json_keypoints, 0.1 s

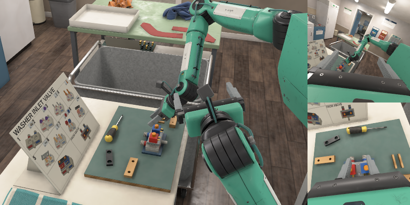R 509 -380 138, 58 -24 -78, -38 -92 0, 41. L 517 123 596, -14 -99 -7, -97 12 21, 110. Base. Camera 786 742 1028, -20 -80 -57, -98 22 4
{"right": {"points": [439.4, -351.5, 231.8, 520.6, -351.8, 138.4, 497.3, -408.3, 138.2]}, "left": {"points": [533.8, 241.6, 604.4, 454.4, 130.7, 609.7, 580.5, 115.3, 582.0]}, "base": [0.0, 0.0, 0.000]}

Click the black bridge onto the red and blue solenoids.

{"right": {"points": [483.0, -338.7, 227.0, 570.9, -313.7, 134.2, 539.7, -409.9, 133.9]}, "left": {"points": [535.1, 241.9, 603.8, 455.6, 131.1, 609.1, 581.7, 115.6, 581.5]}, "base": [-0.1, -0.1, 0.000]}
